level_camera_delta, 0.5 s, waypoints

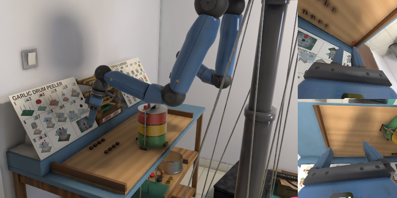R 166 485 1711, -18 98 4, -23 0 -97, 94. L -246 488 1199, -26 96 -5, 4 -4 -100, 27. Base. Camera 1480, 1 30 95, 100 -3 0

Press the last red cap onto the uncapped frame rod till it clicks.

R500500500 L399576439502435510500 B500500500
